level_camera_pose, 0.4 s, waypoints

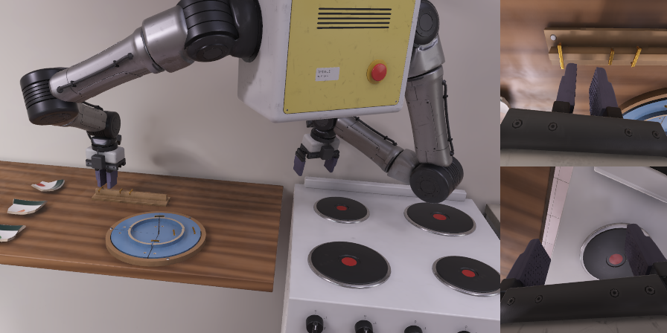R 214 564 1373, -11 98 18, 91 3 41, 94. L -376 620 1330, 1 100 0, 96 -1 -27, 20. Base. Camera 678, 2 38 92, 100 -5 0
R554641593489598518591503541094 L406655582501600500596499473020 B500500500

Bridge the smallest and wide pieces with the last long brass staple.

L400660587500600500599500489020
